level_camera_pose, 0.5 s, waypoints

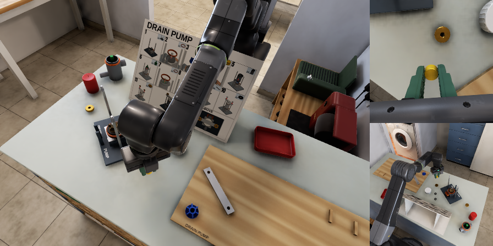R -55 566 251, 0 100 0, 91 0 42, 20. Base. Camera 646, 7 80 59, 100 -9 0
R486641313500600500591500542020 B500500500

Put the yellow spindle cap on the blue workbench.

R487657312500600500591500542010
